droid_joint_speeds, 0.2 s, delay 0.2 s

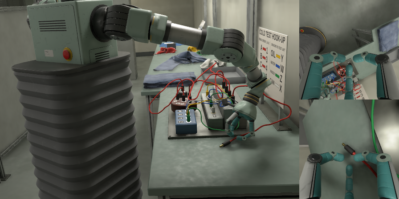R joints 66 57 -110 58 145 -99 48, 326 -488 33, -54 23 -81, 74 -32 -59, 26, tips 0 -21 133, 18 10 133, -18 11 133. L joints 105 57 -82 116 134 -123 -38, 474 291 411, 26 4 -97, 74 64 22, 22, tips 0 19 133, 16 -9 133, -17 -10 133. Torso joints 499. Base. Camera -751 -934 561, 75 59 -29, 60 -80 -8

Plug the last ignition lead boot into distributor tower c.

[-0.01, -0.07, -0.18, -0.07, 0.04, 0.18, -0.14, 0.81, 0.000, 0.000, 0.000, 0.000, 0.000, 0.000, 0.000, 0.000, 0.000, 0.00, 0.00, 0.00, -0.01, 0.00, 0.00, 0.00, 0.84, 0.000, 0.000, 0.000, 0.000, 0.000, 0.000, 0.000, 0.000, 0.000, -0.002, 0.000, 0.000, 0.00]
